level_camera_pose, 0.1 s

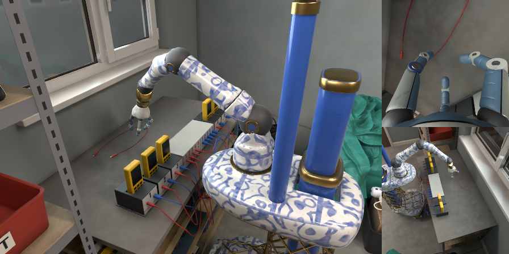R -291 638 1194, -28 96 10, 89 29 -36, 58, tips 0 -36 156, 33 19 139, -33 19 139. Base. Camera 1501, -2 47 88, 100 4 0
R427659548472596510589529464058t500500500i500500500m500500500 B500500500

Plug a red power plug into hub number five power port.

R427659548472596510589529464142t500456492i537522508m463522508
